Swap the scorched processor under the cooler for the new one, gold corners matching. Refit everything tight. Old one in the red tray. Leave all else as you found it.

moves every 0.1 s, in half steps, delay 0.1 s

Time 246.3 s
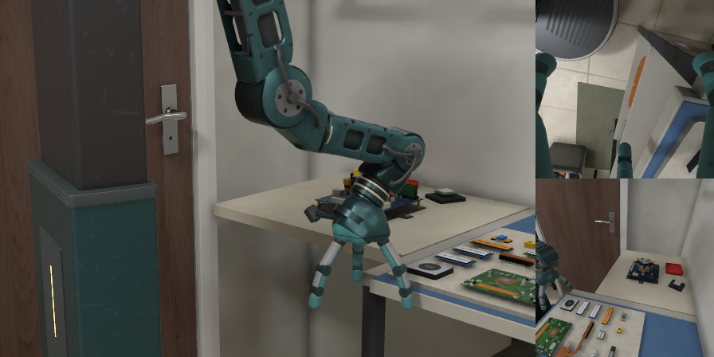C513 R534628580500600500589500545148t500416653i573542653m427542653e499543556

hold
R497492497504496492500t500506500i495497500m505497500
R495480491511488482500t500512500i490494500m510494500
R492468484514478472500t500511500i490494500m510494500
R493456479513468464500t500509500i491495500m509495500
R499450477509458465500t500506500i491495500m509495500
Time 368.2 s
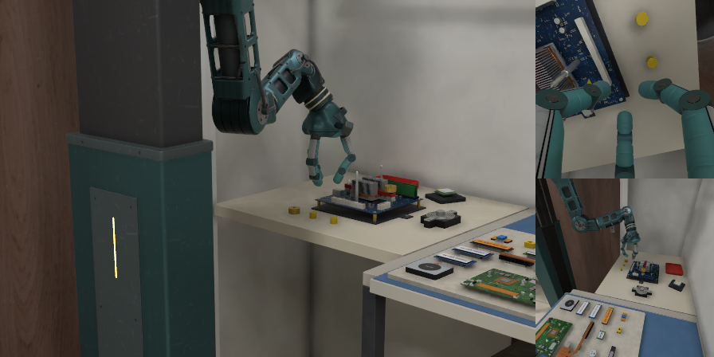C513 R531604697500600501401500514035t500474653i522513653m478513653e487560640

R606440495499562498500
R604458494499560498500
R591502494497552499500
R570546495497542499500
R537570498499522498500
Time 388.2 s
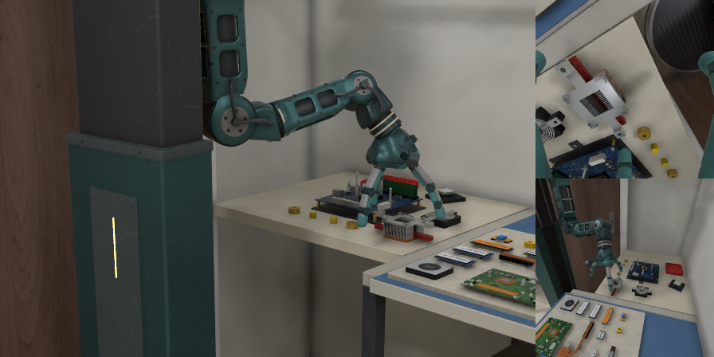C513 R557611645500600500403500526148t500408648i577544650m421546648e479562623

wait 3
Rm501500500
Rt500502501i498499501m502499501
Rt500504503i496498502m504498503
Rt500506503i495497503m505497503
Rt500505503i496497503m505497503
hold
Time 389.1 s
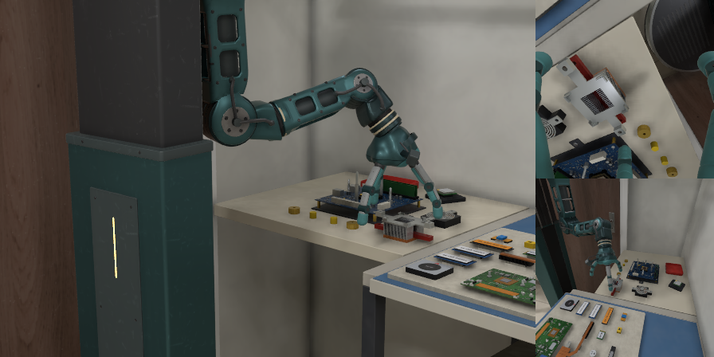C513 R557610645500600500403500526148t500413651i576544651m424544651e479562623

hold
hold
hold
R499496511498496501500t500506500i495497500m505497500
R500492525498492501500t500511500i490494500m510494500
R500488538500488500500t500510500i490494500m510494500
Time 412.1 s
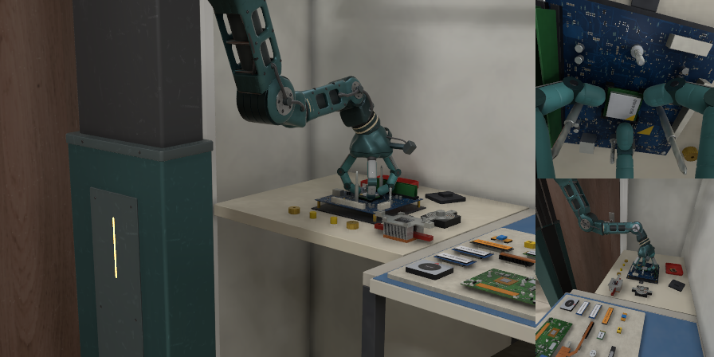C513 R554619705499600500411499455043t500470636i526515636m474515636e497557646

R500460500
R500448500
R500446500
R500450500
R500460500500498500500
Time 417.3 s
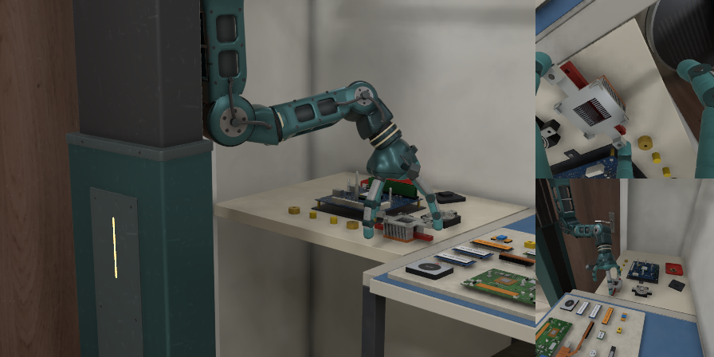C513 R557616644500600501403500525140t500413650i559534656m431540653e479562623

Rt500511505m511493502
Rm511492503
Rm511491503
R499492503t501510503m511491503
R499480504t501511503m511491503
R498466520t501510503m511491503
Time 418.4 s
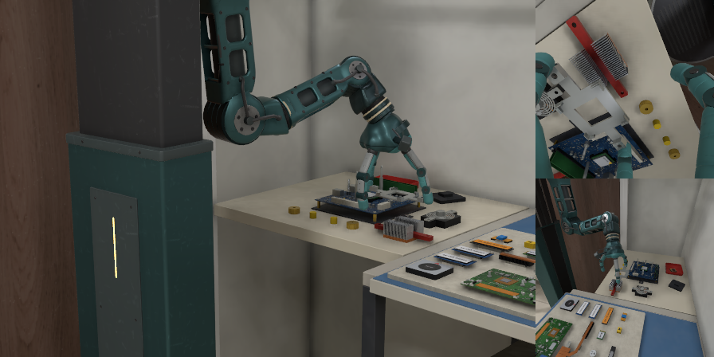C513 R554605658500600500403500526136t500415652i554531655m430540652e484562627

R481458604501502502500t501507502i504502499m507492502
R480458602501502502500t501508503i501501500m508491503
R479470605501502502500t502510503i498499500m510489503
R479492605t502511503m510489503
R484524582500502500500t502510503m510488503
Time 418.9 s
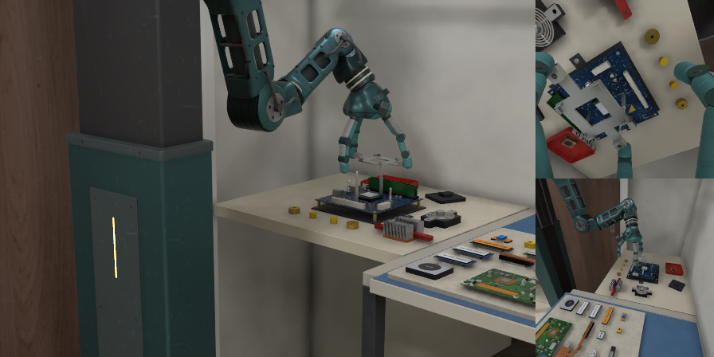C513 R548594687500600500404500528138t500414652i557533655m430540652e493559642

R490558546t502509503m510488503
R497568516t502509503m511488503
R501554502t502509503m510488503
R501530497t502510503m510488503
Rt502510503m509488503
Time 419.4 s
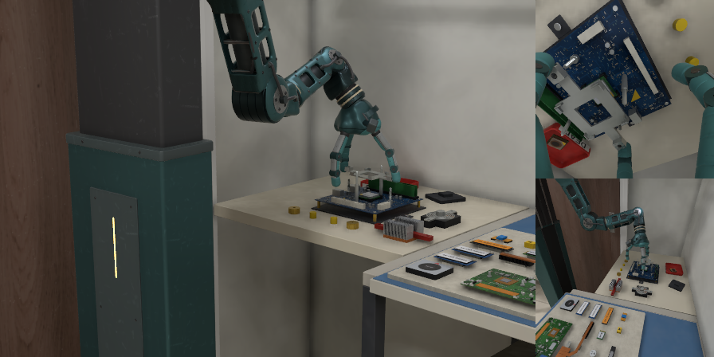C513 R546606699500600499404500529136t500414652i555532655m430540651e494557649

R500502500t502509503m509488503
Rt502509503i501500500m508489503
Rt502508503i501501500m508489503
R500502500t502508503m508489503
R498508501499498496500t502509503m509488503
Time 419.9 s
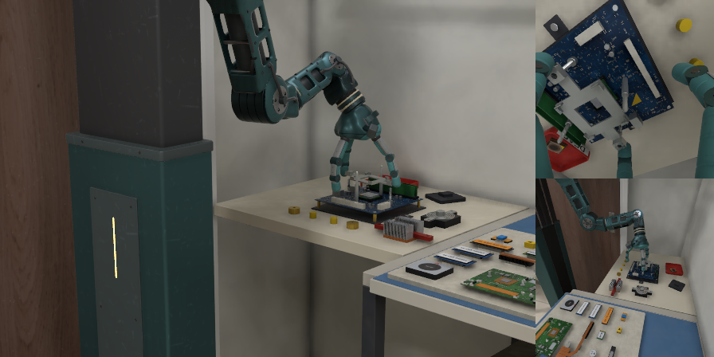C513 R546608699500600500404500529137t500414652i555532655m430540651e494557648

R498512501t502510503i499499500m509488503
R498514501t502510503m509487503
R500520500t502510503m509487503
R500526500t502510503m509487503
R500526500t502510503m509487503
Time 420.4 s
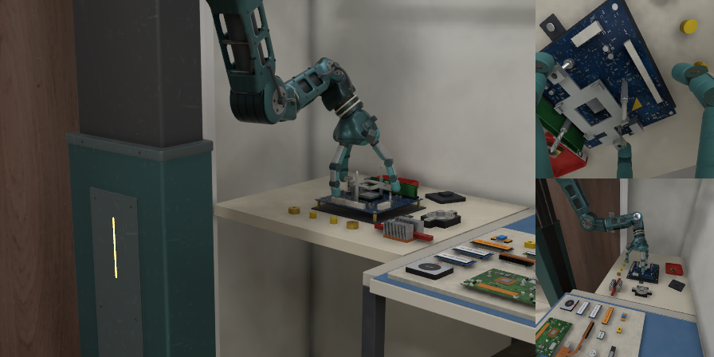C513 R546612699501600499404502528136t500414652i555532655m430540651e494557648

R500524500t502509503m509487503
R500518500t502509503m509488503
Rt502509503m509488503
Rt502509503i501500500m509488503
R499500503500500500500t502509503m509489503
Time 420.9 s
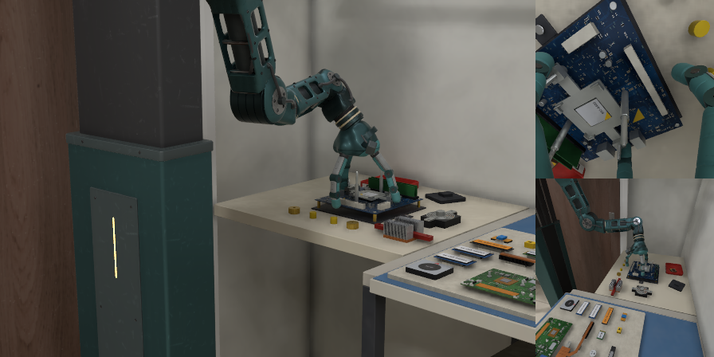C513 R546617699502600499404502528136t500414652i555532655m430540651e494557648

Rt502508503m509491503
R500502500t501504502m504495502
R500502500t500501500m499500500
Rt500499500
Rt500499500i502501500m499501500
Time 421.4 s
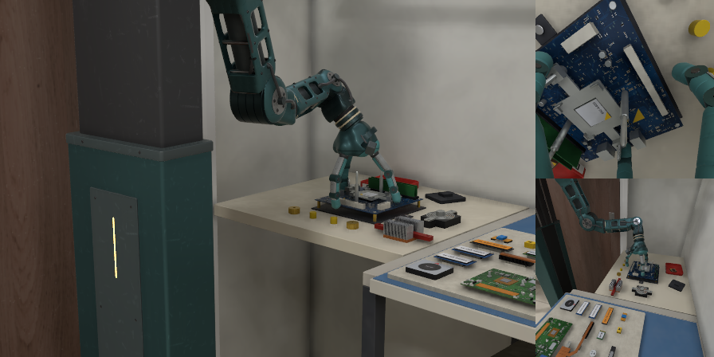C513 R546617699502600499404502528138t500413651i555532655m430541651e493557648

Rt500498500i503502500m498501500
Rt500498499i504502500m497502500
R501492502t500494496i515509498m494503498
R500480500t500492494i519511495m494504497
R500472500t500497497i516509494
R499472498t500502500i509505495
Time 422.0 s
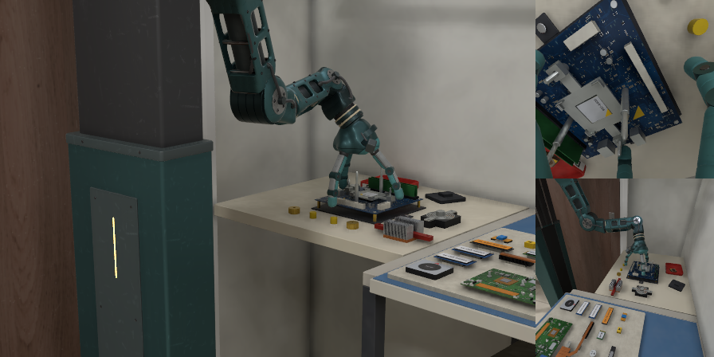C513 R546615699502600499404502528148t500405647i569540654m423544650e493557648

R500480500t500505502
hold
Ri501501499
hold
Rt500500501
R499492498t500506504i496498503m505497503
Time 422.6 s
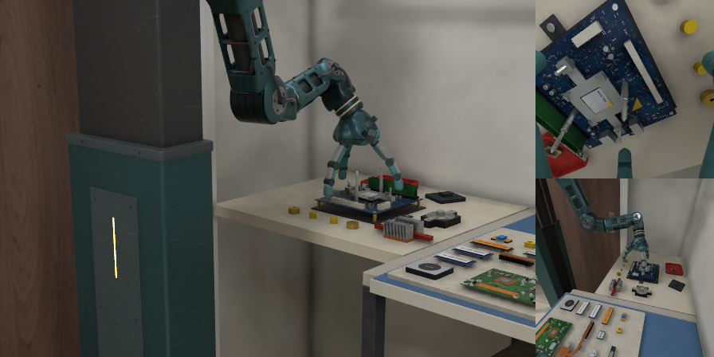C513 R546611699502600499404502528148t500409648i579545648m421546648e494557648

R501480496t500512504i491495504m510494504
R506472485500502500500t500512503i491495504
R512468473500506500500i492495502m507496502
R517470458500510500500i491495501m508495501
R523478444500510500500t500501500i489494500m511493500
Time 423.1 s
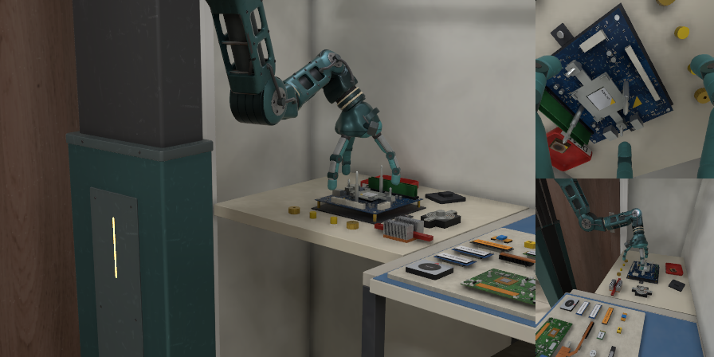C513 R547605696502600499405502530143t500422652i570540652m430540652e494557646

R527490431499512503500t500504500i490494500m511494500
R529498429501514502500t500509500i490494500m510494500
R529502429500514500500t500510500i490494500m511494500
R529506431500512500500t500509500i490494500m511494500
R527508431500512500500t500508500i491495500m509495500
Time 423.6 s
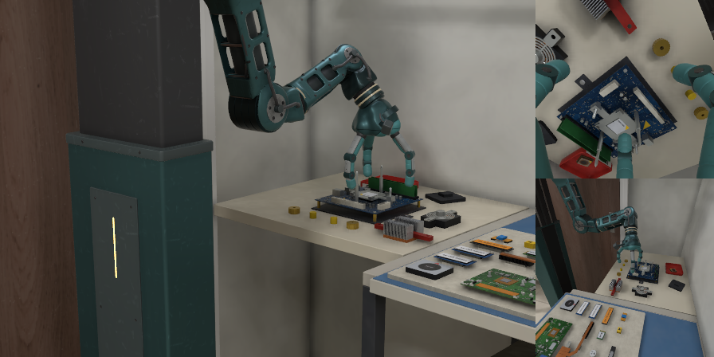C513 R554603678501600500409501541112t500431653i554531653m446531652e493559639

R527508430500514500500t500508500i496498500m505497500
R527512431500514500500t500509500i497498500m503498500
R527518436498512501500t500509500
R522524446498510501500t500499500i496498500m504498500
R516528461500508500500t500502500i491495499m508495499
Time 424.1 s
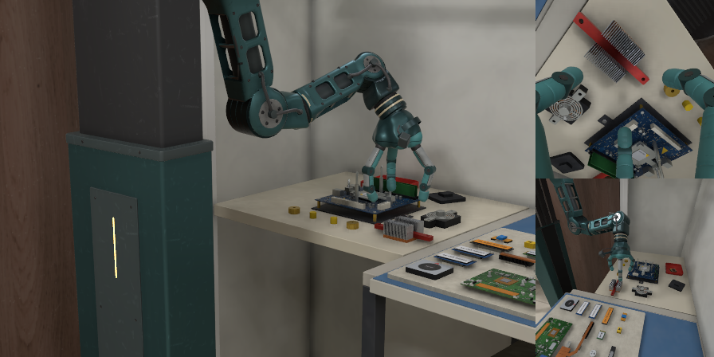C513 R562606659500600500414500552090t500444653i545526653m455526652e493560633

R509528476t500503500i499500500m499500500
R502524489i502501500
R501516497t500503500
hold
hold
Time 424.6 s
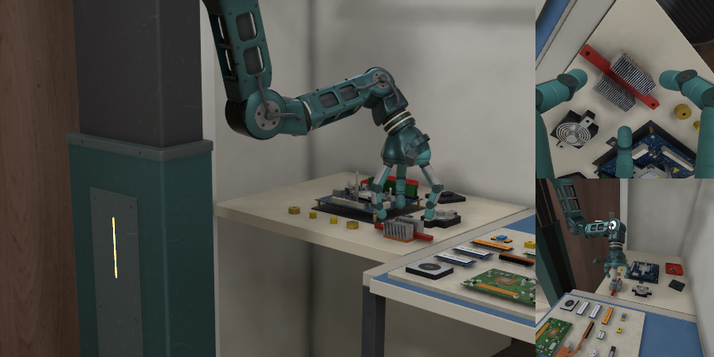C513 R564612653499600500416499555085t500448653i543525652m456525652e492561631

R500500500
hold
R500504500
R498514501500502500500
R499526503
R500530500
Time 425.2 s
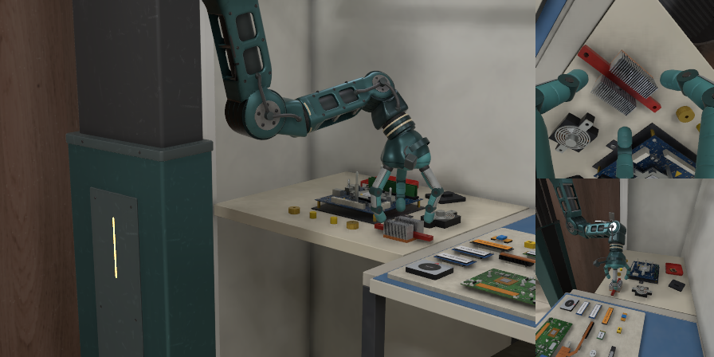C513 R564614653500600500417500555086t500448653i544525652m456526652e492561631

R500526500
R500514500
R500504500
R500500500499500498500
hold
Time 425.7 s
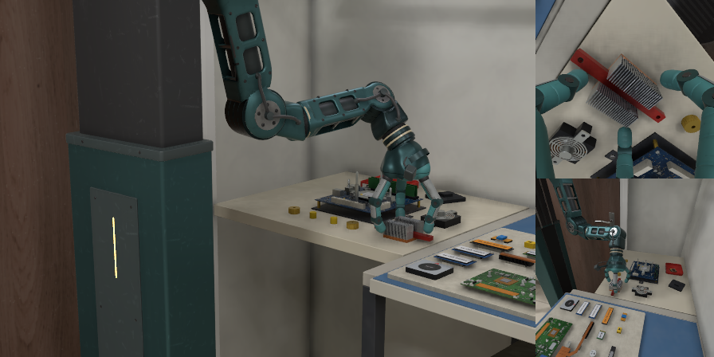C513 R564619653500600500417500555086t500448653i544525652m456526652e492561631

hold
Rt500503500i497498500m503498500
Rt500509500i492496500m508495500
Rt500512500i490494500m510494500
Rt500512500i490494500m510494500
Rt500513500i490494500m510494500
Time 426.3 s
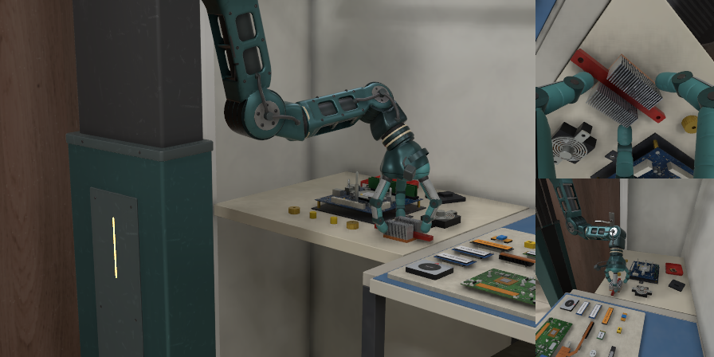C513 R564619654500600500417500555070t500456653i538522652m462522652e492561631

Rt500502499i497498499m502499499
Rt500505498i492495498m507496498
Rt500509496i486492495m513493495
Rt500510497i485492495m514492496
hold
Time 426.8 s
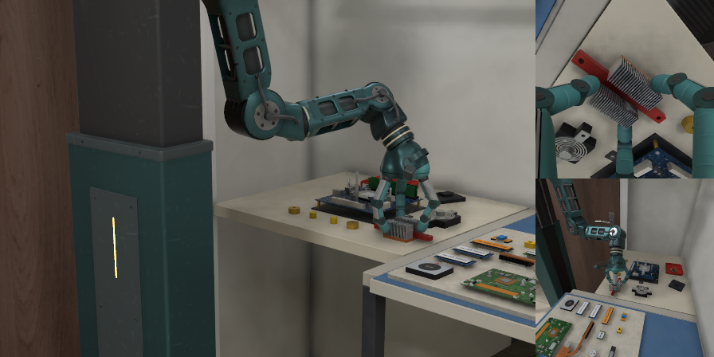C513 R564619654500600500417500555061t500462652i534520652m466520652e492561631

hold
R499484503
R498468507
R496456527
R492448551
R485444575
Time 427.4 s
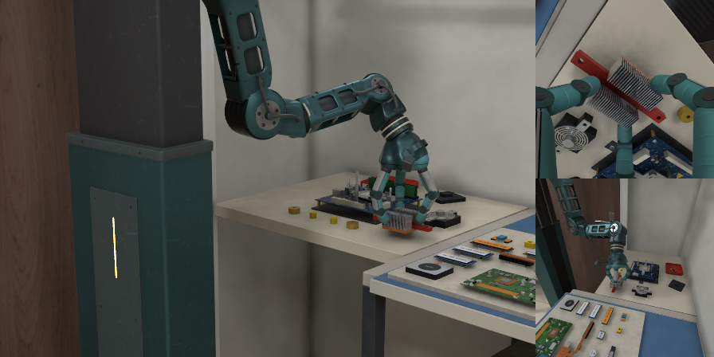C513 R563614656500600500417500555061t500462652i534520652m466520652e492561631

R482444591
R481444599501502502500
R481444599
R481446599
R481450599
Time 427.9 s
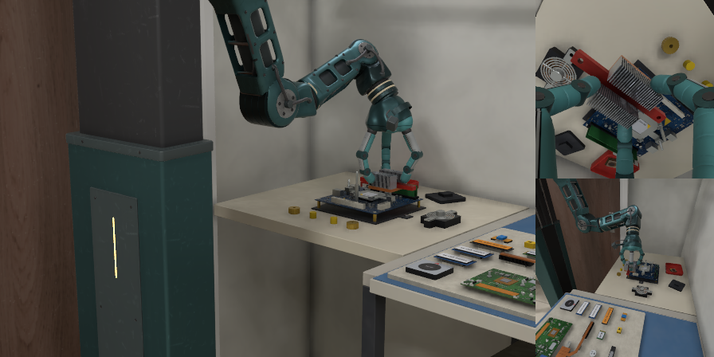C513 R559599680500600500417500556061t500462652i534520652m466520652e499557644

R480464602501502502500
R481486599
R487528568i485493496m514494497
R495562534i485493496m514494497
R497562510i485493496m514494496
